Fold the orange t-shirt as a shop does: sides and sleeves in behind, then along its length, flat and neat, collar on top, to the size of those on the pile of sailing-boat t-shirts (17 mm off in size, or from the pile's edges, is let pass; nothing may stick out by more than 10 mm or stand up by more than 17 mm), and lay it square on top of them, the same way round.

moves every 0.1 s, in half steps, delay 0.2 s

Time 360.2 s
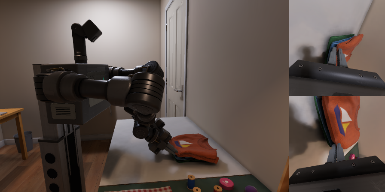C511 R534604427574565515565424504004e498520364 L531604461575566494566425504006e510509477

hold
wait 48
R502496500500500500510 L502498500500500500508
R506494501500500500522 L504494501500500500520
R508490501 L508490501
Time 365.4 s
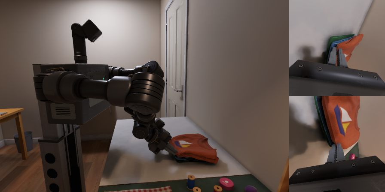C511 R534604427574565515565424504006e498520364 L531604461575566494566425504006e510509477

R508490501500500500514 L508490501500500500523
R506490501 L506490501
R502492500 L502492500
R494496499500500502500 L496494501500500502500
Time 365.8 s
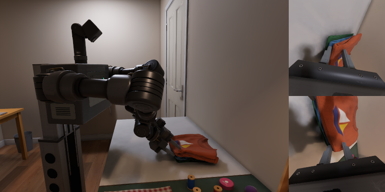C511 R535602427574565515565425504034e498518364 L533603461575566494566425504034e511507479

R488498498499500504500 L490498501499500504500
R482500500499500508500 L482500500499500508500
R478500499499500510500 L476500499499500510500
R474498497498500512500 L474498501498500512500
